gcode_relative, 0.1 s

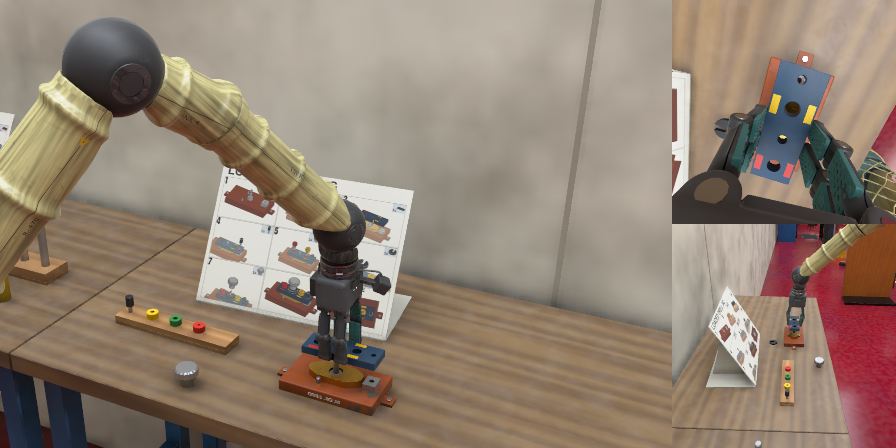R 533 -759 97, 7 -2 -100, -95 31 -7, 50. Base. Camera -684 -875 875, 91 10 -41, 11 -99 2

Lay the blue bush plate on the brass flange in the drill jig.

G91 G1 X0.0 Y0.7 Z0.5 A0.0 B0.0 C0.0 S40.2
